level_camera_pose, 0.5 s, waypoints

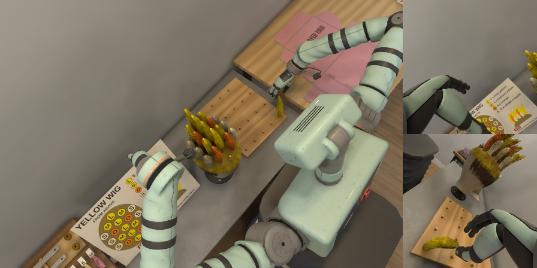R 178 1149 681, -5 100 -4, -89 -6 -45, 28, tips 13 19 104, 20 59 105, 5 60 105. L -217 762 253, 0 100 0, 79 0 -61, 81, tips 13 10 103, 18 -89 104, 3 -90 105. Base. Camera 1302, -11 91 41, 99 12 0
R544787420495600496411494455028t500500500i500500500m500500500 L446691313500600500579500439081t500500500i500500500m500500500 B500500500

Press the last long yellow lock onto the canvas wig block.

R544790420495600497411494455028t500501500i500499500m500499500
